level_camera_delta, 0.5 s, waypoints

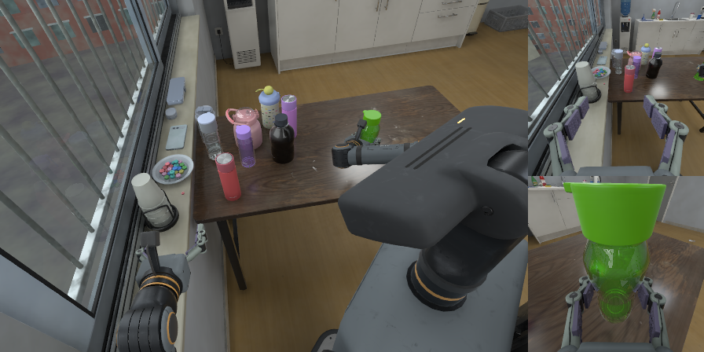R 328 731 860, 58 34 74, 79 0 -62, 58. L -227 517 341, -12 35 93, 99 0 13, 90. Camera 865, -6 72 69, 100 8 0

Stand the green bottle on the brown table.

R558544518500518500491 L500500500500500500500
